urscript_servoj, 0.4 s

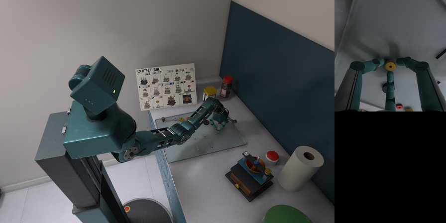R joints -30 53 56 -15 -72 -157, 630 288 27, 0 0 -100, -99 -12 0, 34, tips 0 -25 153, 22 12 152, -22 13 152. Torso joints 646. Base. Camera 179 -502 991, 12 72 -68, 98 -20 -4
servoj([-0.5267, 0.9334, 0.9688, -0.2695, -1.2524, -2.7355])
rq_move(197)
set_thumb([0.000, -0.025, 0.153])
set_index([0.022, 0.012, 0.152])
set_middle([-0.022, 0.013, 0.152])
set_torso([0.646])
set_base([0.000, 0.000, 0.0000])

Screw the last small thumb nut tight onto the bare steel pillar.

servoj([-0.5270, 0.9284, 0.9590, -0.2715, -1.2370, -2.7309])
rq_move(202)
set_thumb([0.000, -0.022, 0.153])
set_index([0.020, 0.011, 0.152])
set_middle([-0.020, 0.012, 0.152])
set_base([0.000, 0.000, -0.0002])
